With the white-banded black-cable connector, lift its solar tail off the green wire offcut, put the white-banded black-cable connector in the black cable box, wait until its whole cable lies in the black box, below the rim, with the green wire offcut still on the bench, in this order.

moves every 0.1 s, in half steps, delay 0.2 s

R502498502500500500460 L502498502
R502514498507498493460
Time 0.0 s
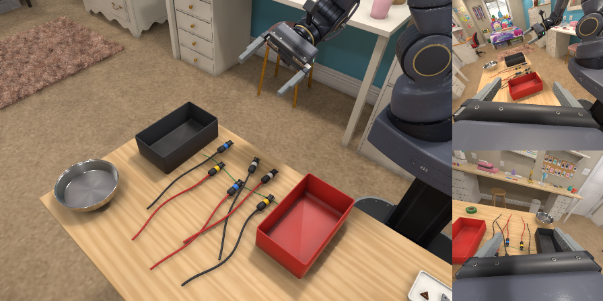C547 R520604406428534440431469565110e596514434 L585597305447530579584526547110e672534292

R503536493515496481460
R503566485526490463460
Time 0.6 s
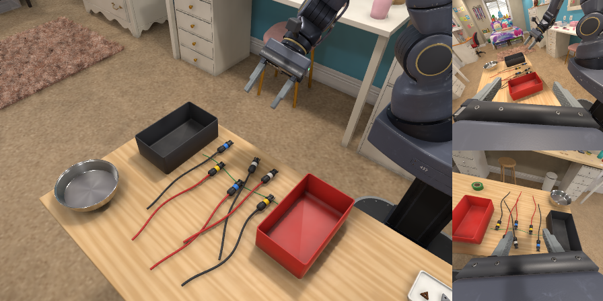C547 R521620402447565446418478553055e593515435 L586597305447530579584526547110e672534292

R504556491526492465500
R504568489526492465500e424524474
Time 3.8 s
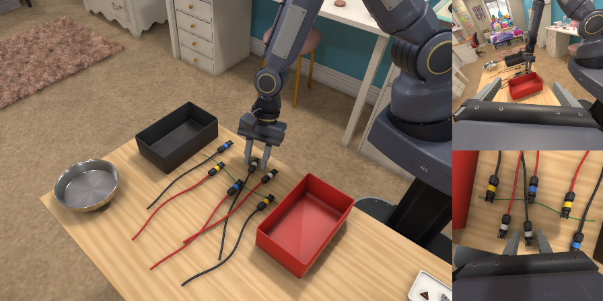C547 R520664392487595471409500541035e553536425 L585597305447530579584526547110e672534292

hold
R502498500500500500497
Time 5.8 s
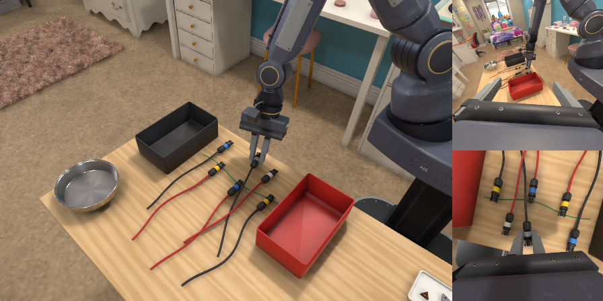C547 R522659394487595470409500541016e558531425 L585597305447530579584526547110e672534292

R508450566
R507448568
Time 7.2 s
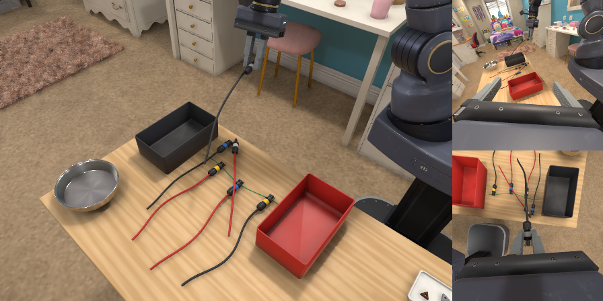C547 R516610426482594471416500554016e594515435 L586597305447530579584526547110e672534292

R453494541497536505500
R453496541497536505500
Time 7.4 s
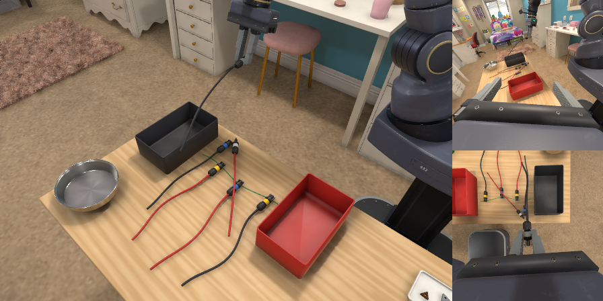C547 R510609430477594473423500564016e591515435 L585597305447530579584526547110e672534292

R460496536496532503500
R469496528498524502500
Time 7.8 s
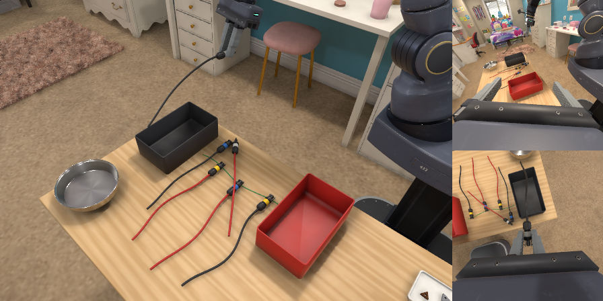C547 R501608438469592477441501581016e585517434 L585597305447531579584526547110e672534292

hold
hold
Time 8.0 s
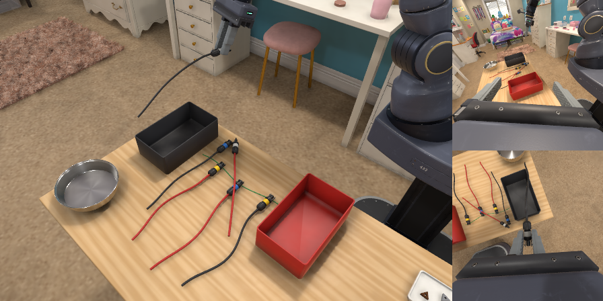C547 R498608440468592479447500585016e584517434 L585597305447531579584526547110e672534292

hold
hold
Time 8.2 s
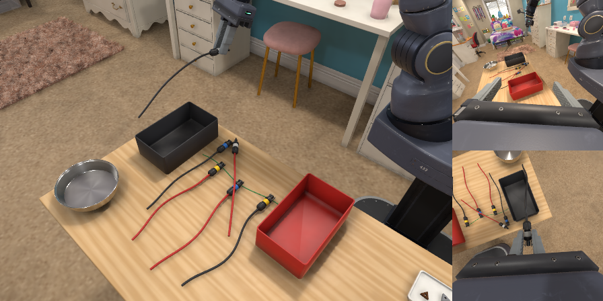C547 R497608441467592480448500585016e584517434 L585597305447531579584526547110e672534292

hold
hold
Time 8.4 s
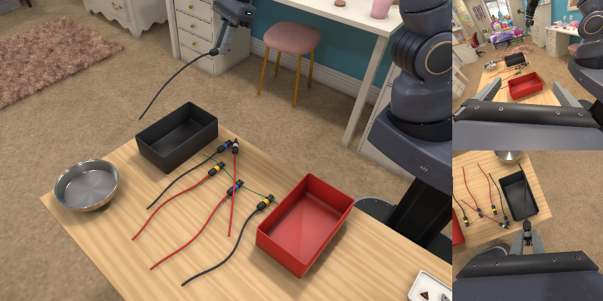C547 R497608441467592480448500585016e584517434 L585597305447531579584526547110e672534292

hold
hold
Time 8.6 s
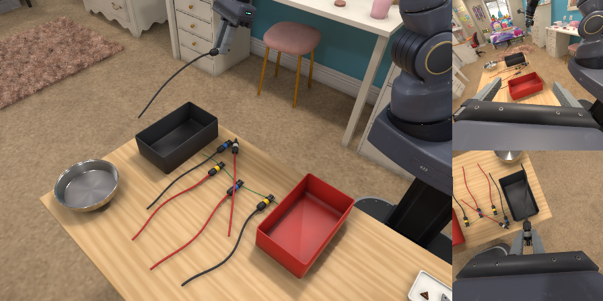C547 R497608441467592480448500585016e584517434 L585597305447531579584526547110e672534292

hold
hold
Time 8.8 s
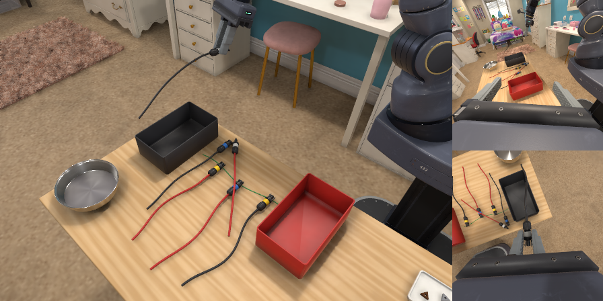C547 R497608441467592480448500585016e584517434 L585597305447531579584526547110e672534292

hold
hold
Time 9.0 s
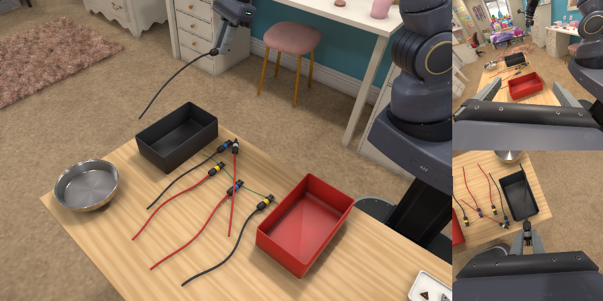C547 R497608441467592480448500585016e584517434 L585597305447530579584526547110e672534292

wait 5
R509500494501500496500
R512504490504498491500
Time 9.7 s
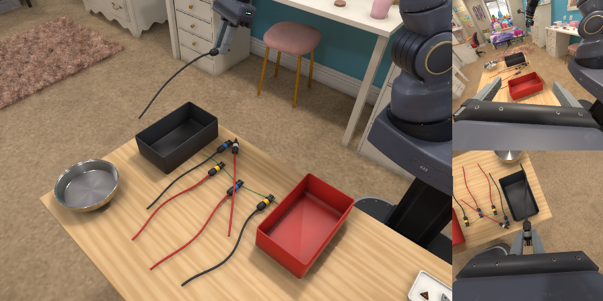C547 R497608441467592480448500585016e584517434 L585597305447530579584526547110e672534292

R514516487510496486500
R512534488510496486500
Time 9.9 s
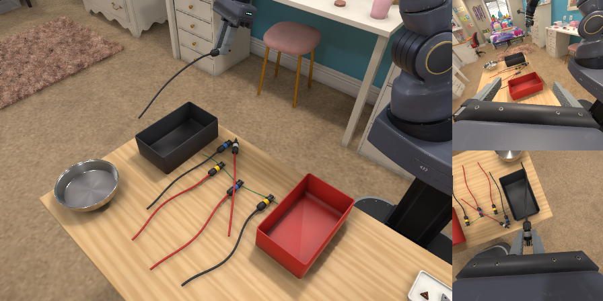C547 R498608440469593480447501585016e584517434 L585597305447531579584526547110e672534292

R503552493506498491500
R492564500
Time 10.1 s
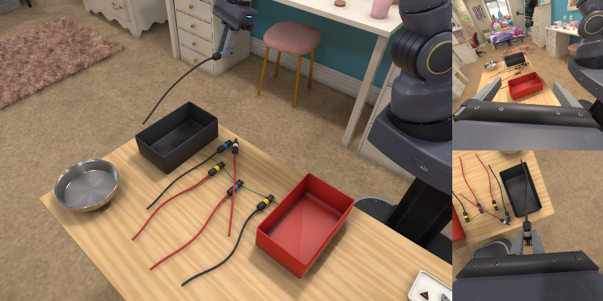C547 R499611439474595483446500584016e583517433 L585597305447530579584526547110e672534292

R476564511e445528502
R463558517
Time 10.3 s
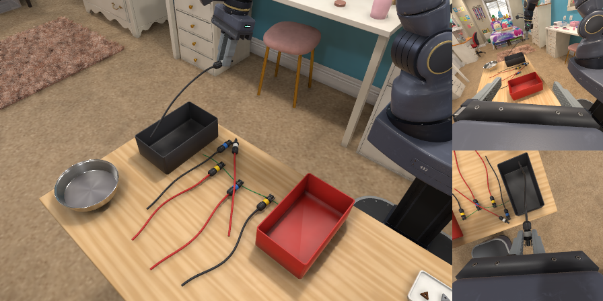C547 R499617438477596485445500584016e579519433 L585597305447530579584526547110e672534292

R457552518
R454550513
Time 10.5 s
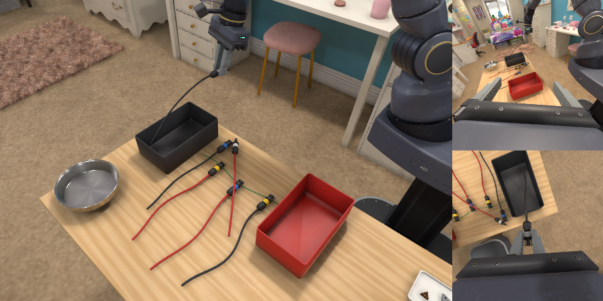C547 R496624439477596485446500584016e574522432 L585597305447531579584526547110e672534292

R458542502502492500500
R464532493504482499500
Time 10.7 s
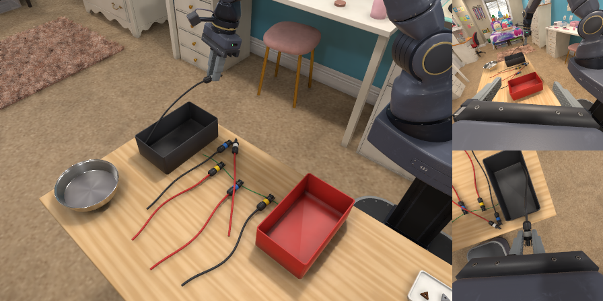C547 R491629441477596485446500584016e567525433 L585597305447531579584526547110e672534292

R477522488506472501500
R488514488506466501500
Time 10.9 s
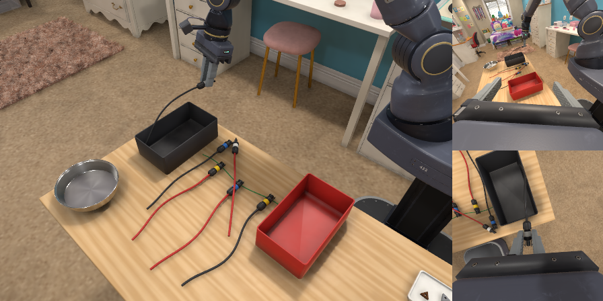C547 R486634440478596485442500582016e561530433 L585597305447531579584526547110e672534292

R494506489508462499500
R493506487508462499500
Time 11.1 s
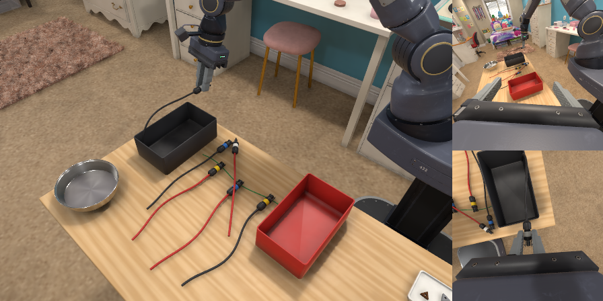C547 R484636439480597485434498575016e558533432 L585597305447531579584526547110e672534292

R493508487508462499500
R494508489508464499500
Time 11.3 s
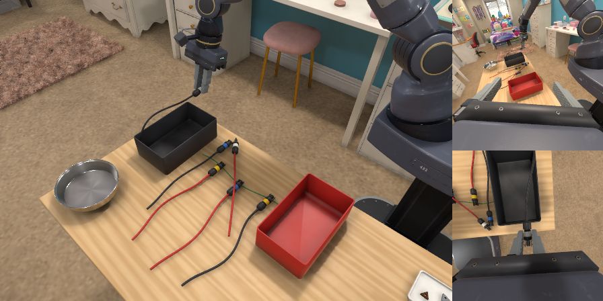C547 R483637438483597485424497565016e556534432 L585597305447531579584526547110e672534292

R494506489508464499500
R492508487506462499500
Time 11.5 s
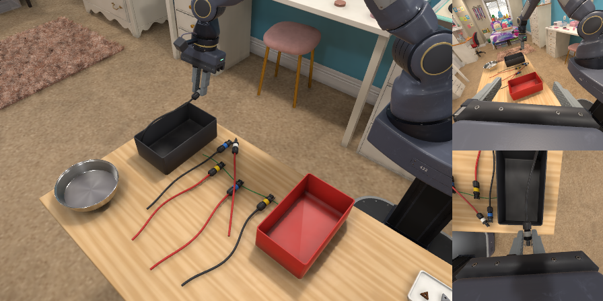C547 R482638437485598485416495554016e555536432 L585597305447531579584526547110e672534292

R494508489506462499500
R494508491508462499500
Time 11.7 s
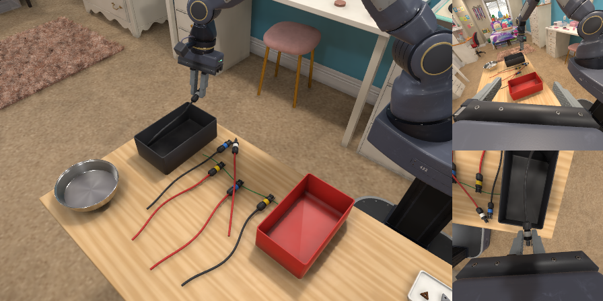C547 R481639435488598486409495542016e553537432 L585597305447531579584526547110e672534292

R494506489508464499500
R492508489508464499500
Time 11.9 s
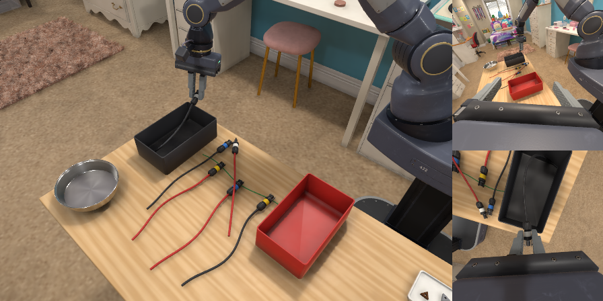C547 R481640434490599487404494529016e551539431 L585597305447531579584526547110e672534292

R492508489508464499500
R494506489508462499500
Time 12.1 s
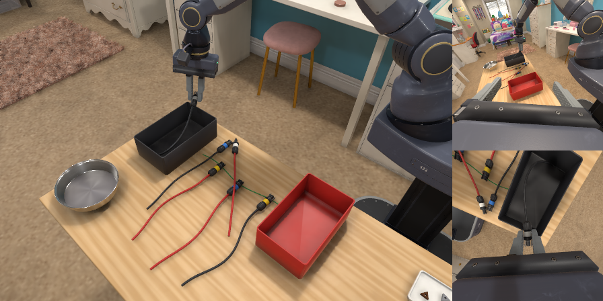C547 R479641433492599488401494515016e550540431 L585597305447531579584526547110e672534292

R494506489508462499500
R492506491506464499500
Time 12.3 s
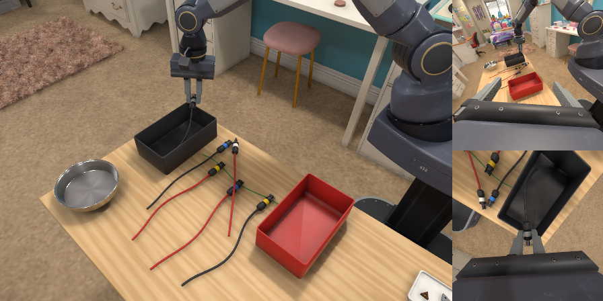C547 R478642432494599491400495502016e548542430 L585597305447531579584526547110e672534292

R492508491506464499500
R494508491508464499500
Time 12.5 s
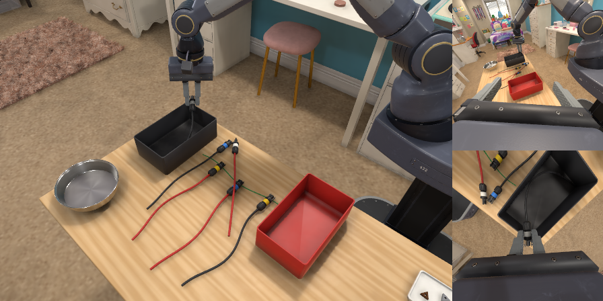C547 R477643431496600493401495488016e547543429 L585597305447531579584526547110e672534292

R494508489508462499500
R492508487508462499500
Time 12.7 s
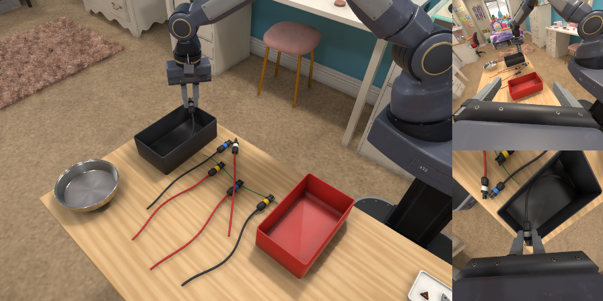C547 R477644430498600494403496475016e546545429 L585597305447531579584526547110e672534292

R494514491504468499500
R497524494500476498500e485526507
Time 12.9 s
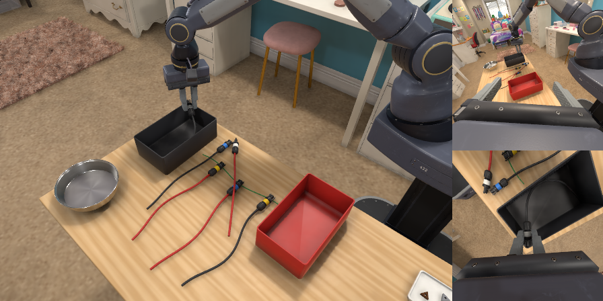C547 R476645429499600497408498461016e544547428 L585597305447531579584526547110e672534292

R500536498495486495500e482534514
R500544498491494494500
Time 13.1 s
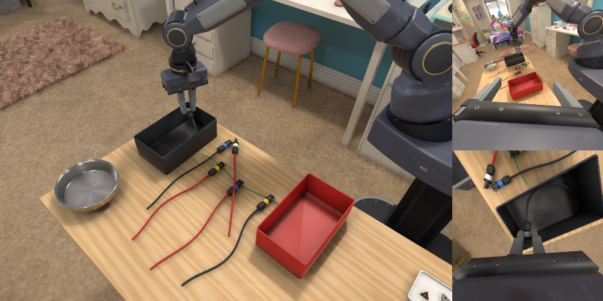C547 R475647428500600498412499452016e543548427 L585597305447531579584526547110e672534292

R502548498489500494500
R502548500489500494500
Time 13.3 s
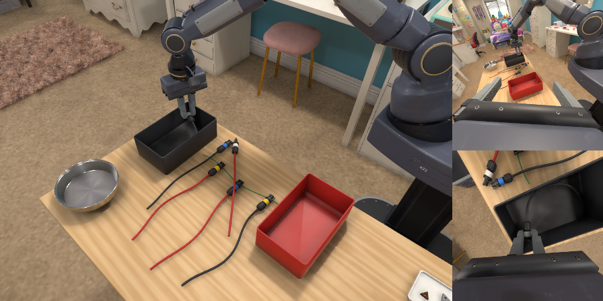C547 R474651428502600496415500448016e541552429 L585597305447531579584526547110e672534292

R502538500491500496500
R504528499493500497500
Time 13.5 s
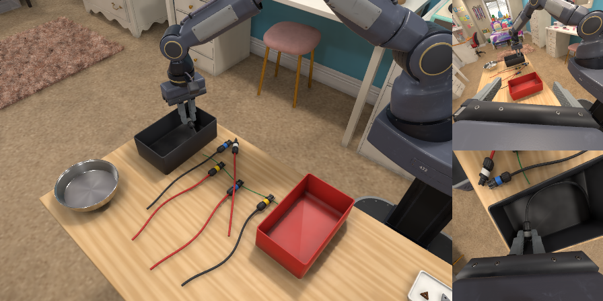C547 R474657428505600492415500448016e539556430 L585597305447531579584526547110e672534292

R504512499
R502502500
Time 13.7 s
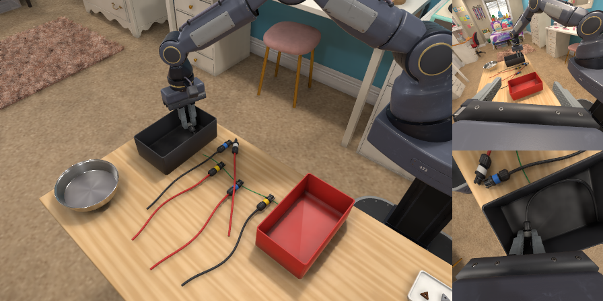C547 R474661428507599489415500448016e537560431 L585597305447531579584526547110e672534292

hold
hold
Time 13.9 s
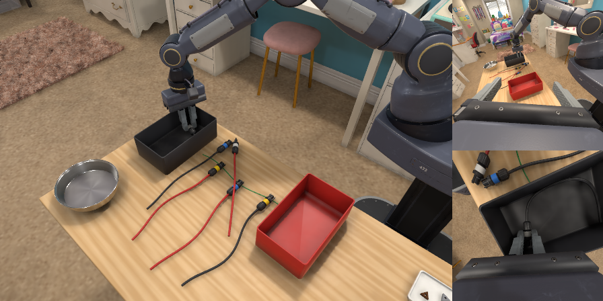C547 R474662428507599488415500448016e537562432 L585597305447531579584526547110e672534292

R502498500500500500514
R502498500500500500512
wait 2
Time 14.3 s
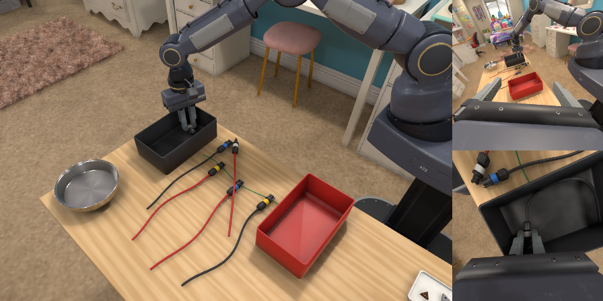C547 R474662427507599488415500448016e537562432 L585597305447531579584526547110e672534292

hold
hold
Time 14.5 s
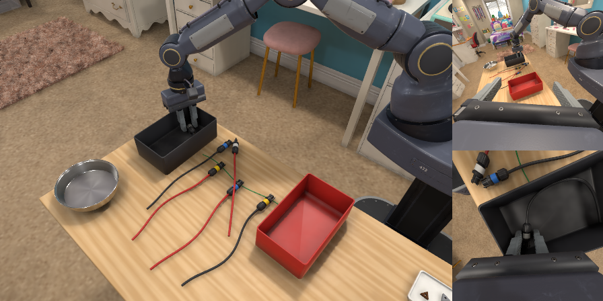C547 R474662427507599488415500448028e537562432 L585597305447531579584526547110e672534292

R502494502
R502482502
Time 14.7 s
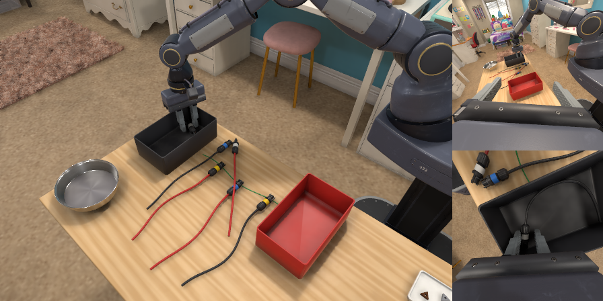C547 R474662427507599488415500448028e537562432 L585597305447531579584526547110e672534292

R504468499
R504454499
